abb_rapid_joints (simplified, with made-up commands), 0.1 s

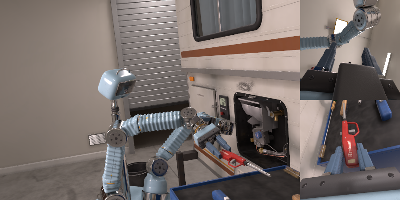R joints -47 18 -21 81 -69 60 -86, 628 -182 945, 79 -42 -45, -59 -73 -35, 34. L joints 49 31 75 97 59 74 3, 424 48 976, -28 -92 26, 24 20 95, 62. Torso joints 236. Camera 1019 -1194 1320, -56 82 -14, 83 55 -11
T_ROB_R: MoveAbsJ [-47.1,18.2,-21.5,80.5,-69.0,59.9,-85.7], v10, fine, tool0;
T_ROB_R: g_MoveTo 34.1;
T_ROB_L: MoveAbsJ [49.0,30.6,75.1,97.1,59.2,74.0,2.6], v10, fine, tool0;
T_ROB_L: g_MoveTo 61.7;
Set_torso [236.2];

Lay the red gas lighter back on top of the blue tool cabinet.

T_ROB_R: MoveAbsJ [-44.1,30.3,-24.1,69.5,-68.7,60.7,-92.2], v500, fine, tool0;
T_ROB_R: g_MoveTo 24.1;
T_ROB_L: MoveAbsJ [48.9,30.6,75.1,97.0,59.2,74.1,2.8], v10, fine, tool0;
